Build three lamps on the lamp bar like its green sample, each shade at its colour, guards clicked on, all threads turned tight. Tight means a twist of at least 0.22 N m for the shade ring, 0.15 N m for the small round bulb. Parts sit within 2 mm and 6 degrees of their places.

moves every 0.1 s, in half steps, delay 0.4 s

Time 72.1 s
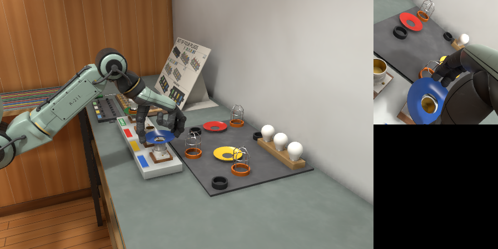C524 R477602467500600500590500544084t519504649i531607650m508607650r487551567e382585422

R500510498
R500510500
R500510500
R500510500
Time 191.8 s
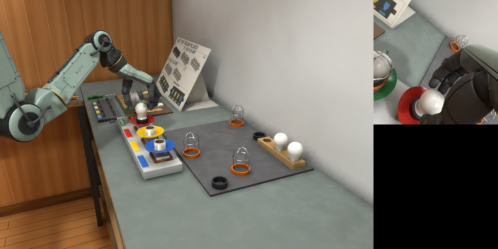C524 R457597519500600499583501555047t519523648i531589650m508589650r487548580e391576434

R500498498502432500500
R502498498500430500500t500503500i500497500m500497500
R502500498500428502500t500504500i500496500m500495500
R502500500500438502500i500496500
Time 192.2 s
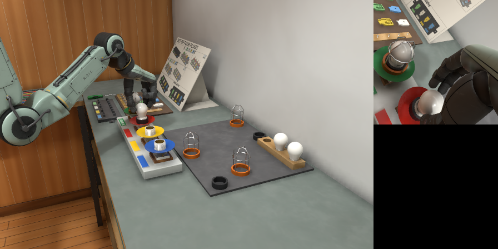C524 R456597519500600500551500586047t519523648i531589650m508589650r487548580e394576433

R502498500500456502500t500504500i500496500m500496500
R500498500500476502500t500499500i500501500m499500500
Rt500503500i499499500m500498500r500500499
R500500500500498500500t501507499i499497500m500497499r500500497
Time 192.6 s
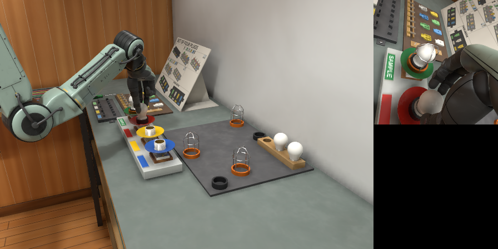C524 R457597519501600500500500600041t519526648i531586650m508586650r487548580e402574438

Rt501510498i499495499m500495498r500500496
hold
R500500500500506500500t501513497i499494499m500493498r500500497
R500500500500518500500t501518496i499492498m500491497r500500497
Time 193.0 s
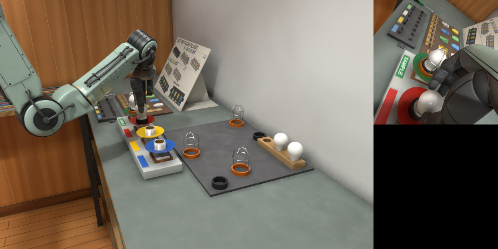C524 R457597519500600500484500599038t519527648i531585650m508585650r487548579e405573440

R500500500500532500500r500500497
R498502500500550500500t502520495i499490498m499489497r500501497
R498502500500564500500r500501497
R498502500500568500500r500501497
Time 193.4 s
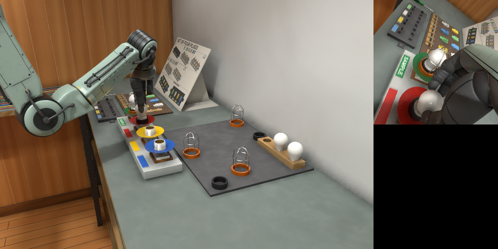C524 R457597519500600500490500600035t519529648i530583650m508583649r487549574e404573439

R498502500500570500500
R498502500500570498500m500490497r500501497
R498502500500568498500
R500502500500560500500
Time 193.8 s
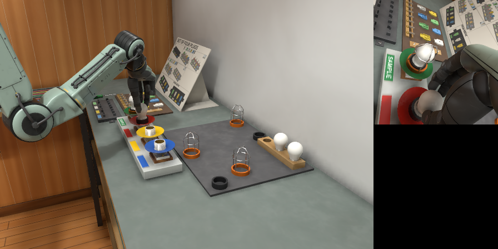C524 R457597519499600500527500596034t519529648i530583650m507583649r487549571e396575434

R500502500498548500500r500501499
R500502500498534500500
R500500500500494500500t507520496m500489497
hold
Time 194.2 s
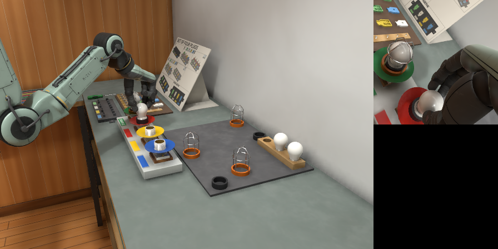C524 R456597519500600501571500570034t517530648i531582650m508583650r487551568e391576432

hold
hold
hold
R500502500500510500500
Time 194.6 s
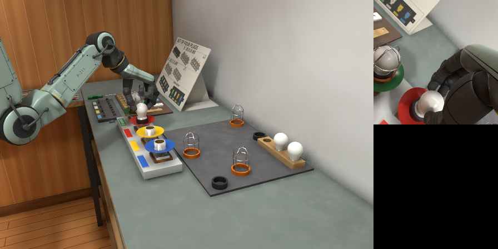C524 R457597519500600501578500563034t518529648i531582650m508583650r487551567e391576433

R500504500500522500500
R500506500500530500500
R500506500500536502500t508520495
R500506500498540502500
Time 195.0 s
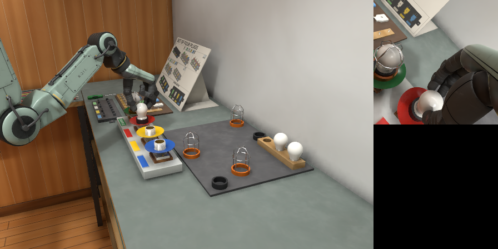C524 R457597519500600500579500562034t518529648i531582650m508583650r487551567e391576433

R500506500498540500500
R500506500500540500500t511520495
R500506500500540500500
R500506500498540502500
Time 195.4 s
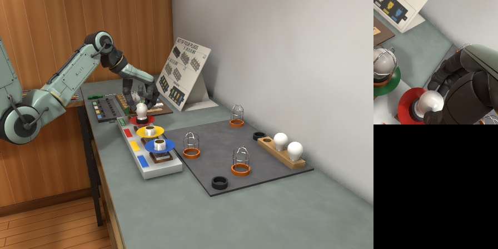C524 R457597519500600501592500539034t515530648i531582650m509583650r487551567e391575435

R500506502498540502500t512520495i498491498m499489496
R500506502498540502500
R500508500498538500500
R500508498498526500500
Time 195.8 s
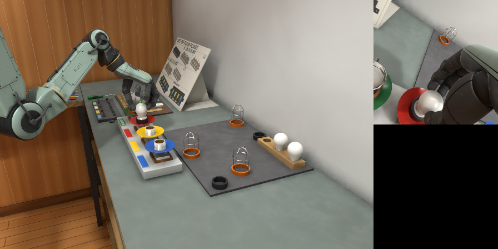C524 R457597519500600501599500512033t515530648i531582650m509583650r487551567e393575440

hold
hold
R500506496t505514497i499495499m499490497
R500502496t501505499i499498499m500497499
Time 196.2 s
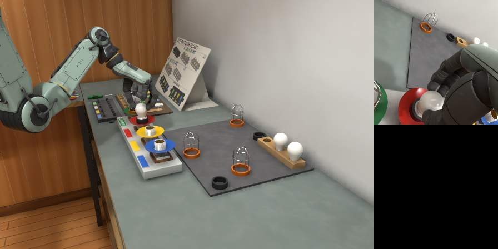C524 R457597520500600501599500489033t520531648i531580649m508584650r487551567e394573446

R500498496t499500500i500501500m500501500
R500494496t499499500
Ri500501500m500501500
Rt500499500i500501500
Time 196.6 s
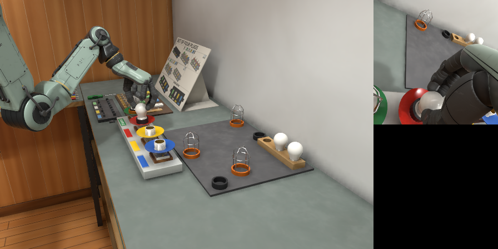C524 R457596520500600501599500487033t521530648i531580649m508584650r487551567e394573447

Rt500497500i500503500m500503500
Rt500493500i500508500m500505500r500499504
Rm500504500r500498506
Rt499496500r500499507
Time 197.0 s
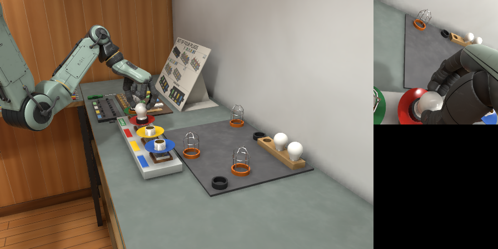C524 R457596519500600500599500486036t520529648i531582650m508586650r487551567e395573447

R500496498r500499507
R504484494t499496500i500503500m500504499r500499506
R513476485500498500500
R533482460m500503500r500499503
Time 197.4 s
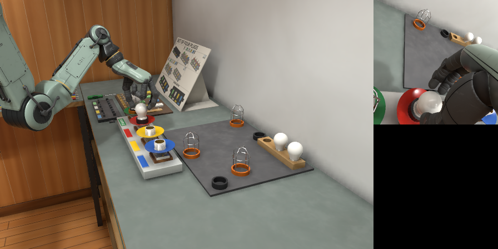C524 R457596519500600500599500486048t520523648i531590650m508590650r487550572e395573447

R553496431500496500500
R568504410500494500500
R575508399500492500500
R575510399500492498500
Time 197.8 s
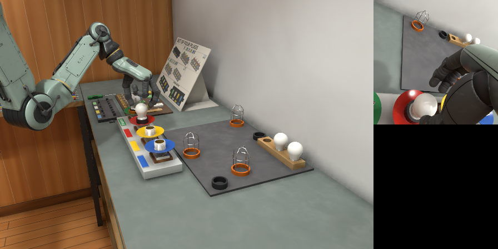C524 R459592517500600500599500487055t519519648i531593650m508594649r487549579e395573446

R575510401500492498500
R574508403500492498500
R574508403498492498500
R574508403498492498500
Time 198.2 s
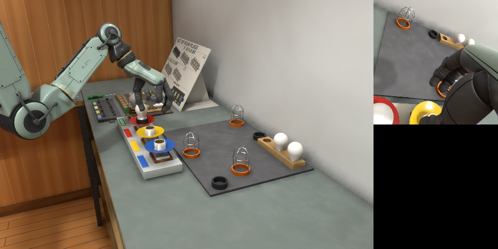C524 R474593497499600500600501492056t519519648i531593650m508594650r487548580e395575435

R575510401500492498500
R577512401500492498500
R579518399498492498500
R577528401498492498500
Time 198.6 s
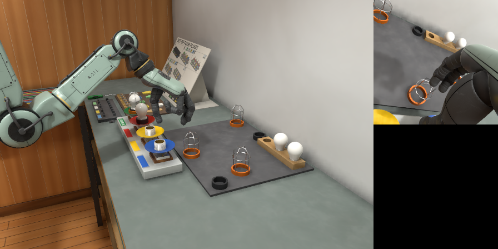C524 R492595472499600500600501500056t519519648i531593650m508594650r487548580e396576429

R570540406498492498500
R559556422498494498500
R546570441500496498500
R530568464500496498500
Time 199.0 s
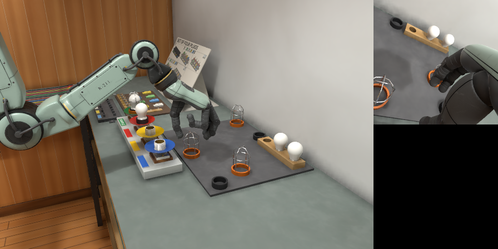C524 R506599453499600500600501505056t519519648i531593650m508594650r487548580e402575426

R513556483
R504534496
R500514502
hold
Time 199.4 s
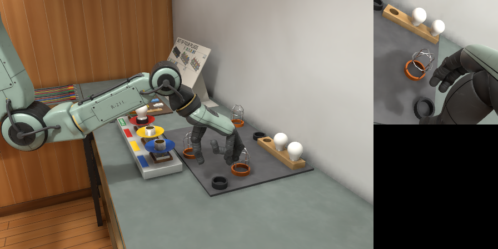C524 R519613436499600501599501511056t519519648i531593650m508594650r487548580e406574424

hold
R500510502
R502518502t500502500i499499500m500498500
R502522502t500506500i499495500m500495500
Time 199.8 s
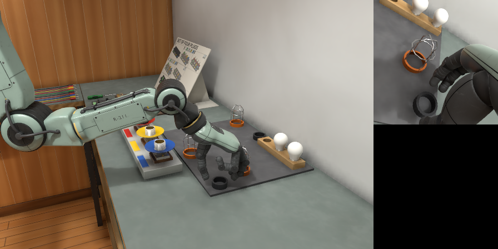C524 R519617436499600500599501511056t519519648i531593650m508594650r487548580e405574424

R502520502t500509500i500492500m500492500
R500514500t500511500i500490500m500490500
R500508500t500501500i500501500m500499500
Rt501504499i500499500m500498499r500501498
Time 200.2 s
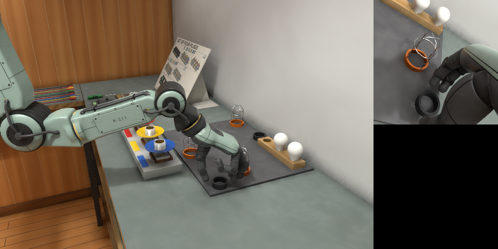C524 R519620436500600500599500511054t519520648i531592650m508593650r487548580e405574424

Rt501509498i499497499m500497498r500500496
Rt501511498i499494499m500494498
R500500500r500500496
Rt501510498i500495499m500494499r500500497
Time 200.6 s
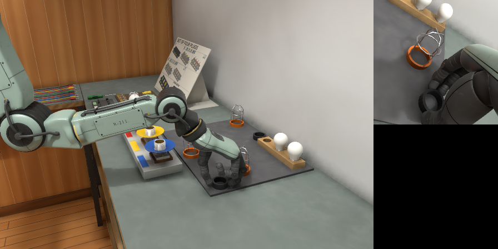C524 R519623436500600500599500511040t519527648i531587650m508586650r487548580e405574424

Rr500500497
R498498500t500510498i500495499r500500497
R494492504500496498500r500501497
R485482511500490498500
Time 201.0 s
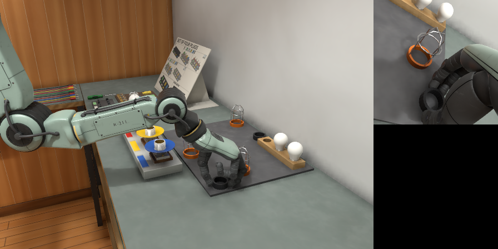C524 R519623436500600500599500511037t520529648i530585649m508585649r487549574e405574424

R473472520500478500500r500501497
R460466530500464500500
R452464533500452502500
R450462535500442502500r500501498
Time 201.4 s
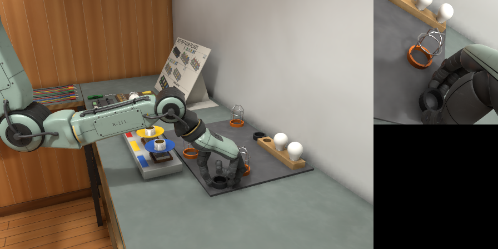C524 R518621437500600500599499514036t519529648i531585649m508585649r487549571e403575424

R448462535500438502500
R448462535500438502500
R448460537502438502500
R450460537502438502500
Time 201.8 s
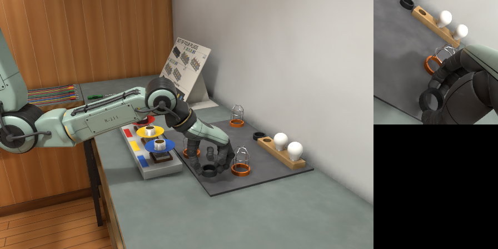C524 R508613444501600500588500547036t519529648i531585649m508585649r487550568e400575423

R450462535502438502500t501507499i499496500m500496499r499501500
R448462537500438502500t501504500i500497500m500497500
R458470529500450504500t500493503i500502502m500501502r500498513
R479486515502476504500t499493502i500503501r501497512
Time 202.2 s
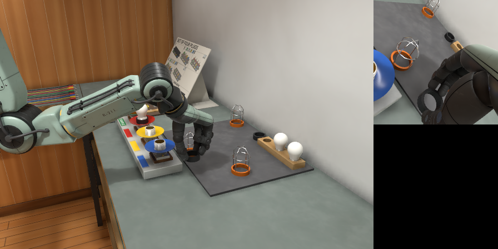C524 R497604452501600499558500582024t520538646i530581649m508580648r487551567e402575423

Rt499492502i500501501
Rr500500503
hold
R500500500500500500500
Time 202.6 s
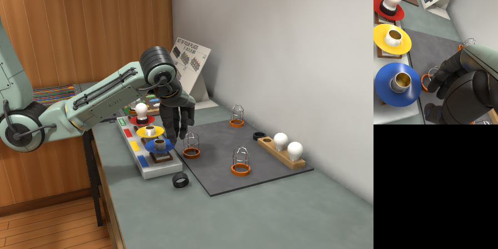C524 R489598458501600499528500596024t520537648i530580650m508579649r486549574e406574424

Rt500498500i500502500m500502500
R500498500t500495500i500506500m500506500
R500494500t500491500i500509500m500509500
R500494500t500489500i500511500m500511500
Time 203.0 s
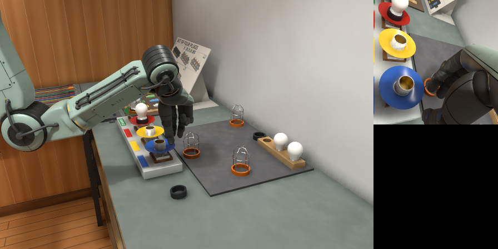C524 R488599458500600500527500596030t519532649i530580650m508580650r487549580e406574424

R500496500
R500496500
R500494500
hold
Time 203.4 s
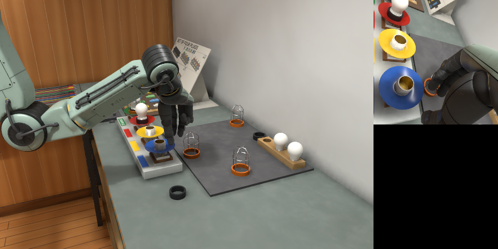C524 R488598458500600500527500596043t519525649i530587650m508587650r487549580e406574424

hold
hold
R501510480
R503522456500502500500
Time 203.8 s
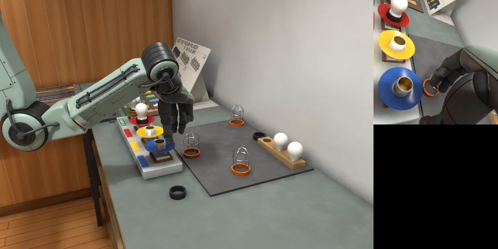C524 R488597458500600500527500596055t519519649i530593650m508593650r487549580e407574424

R507538426500504500500
R510552402500506500500
R511564396500506500500
R508568406498506500500
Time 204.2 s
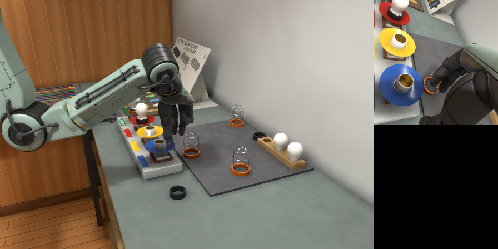C524 R489599454500600500528500596055t519519649i530593650m508593650r487549580e406574423

R506562436
R504550468
R503528488
hold
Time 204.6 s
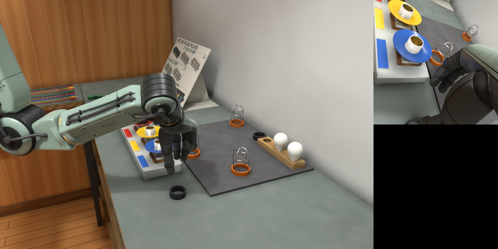C524 R490612433500600501532499595055t519519649i530593650m508593650r487549580e404575418

R500500500
hold
hold
R500510502
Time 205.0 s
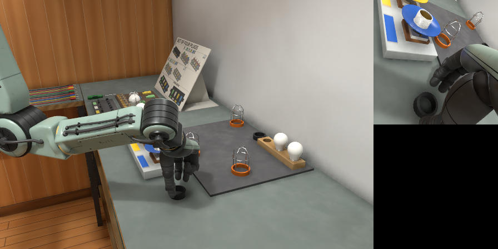C524 R491619428500600500532500595055t519519649i530593650m508593650r487549580e404575418

R500520502t500503500i500498500m500498500
R500522502t500507500i500494500m500494500
R500520502t500510500i500491500m500491500
R500514500t500506500i500490500m500490500
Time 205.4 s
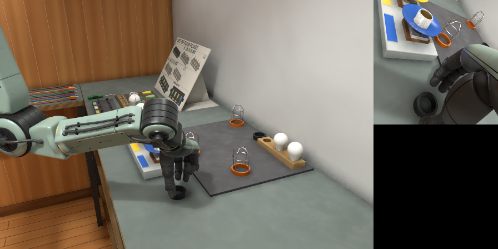C524 R491620428500600500532500595055t519519649i530593650m508593650r487549580e403575418

R500510500t500504500i500494500m500494500
Rt500501500i500499500m500499500
Rt501507499i500499499m500499499r500500498
Rt501512497i500497499m500496498r500500496
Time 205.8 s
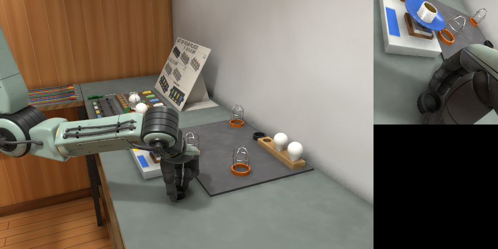C524 R491624429500600500532500595039t519527649i531584650m508585650r487549580e403575418

Rt501513497i499495499m500495498
Rt501513497i499493499m500493498r500500496
Rr500500497
R500500500r500500497
R500488500r500501497
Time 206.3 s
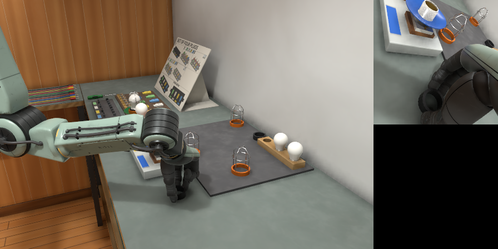C524 R491625429500600500532500595037t519528648i531584650m508584650r487549576e403575418

R498470502500496500500
R495448514500490500500r500501497
R490430529500484500500
R480420555500478500500r500501497
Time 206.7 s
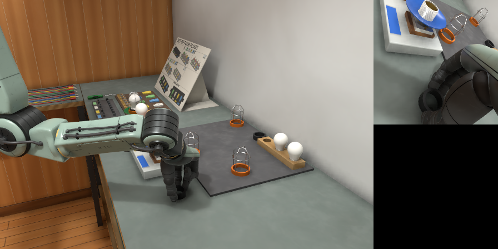C524 R491624429500600500532500595036t519528648i531584650m508584650r487549573e403575418

R471422580500472502500
R464434600500470502500
R459448608502470502500r500501499
R461468604502474502500
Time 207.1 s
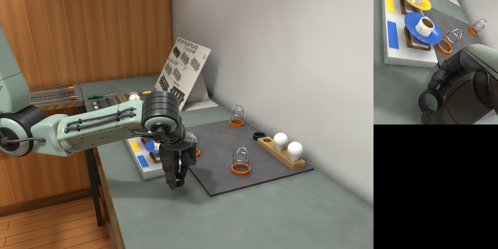C524 R489610435501600500521500598036t519528648i531584650m508584650r487550569e405574419

R466486592502478502500
R478510561502486502500
R488526531
R495522512
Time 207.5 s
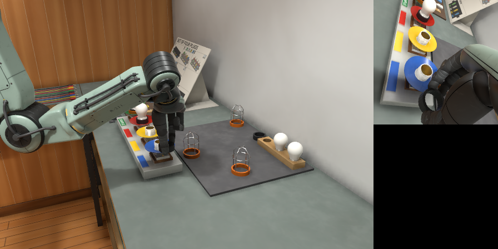C524 R480598457501600499500501600036t519528648i531584650m508584650r487551568e407574424

hold
hold
hold
hold
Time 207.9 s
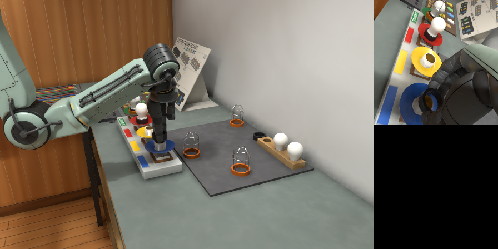C524 R477601466500600499493501600036t519528648i531584650m508584650r487552568e405574425

R500502502
R500506502
R498510502
R498510500
R500510500
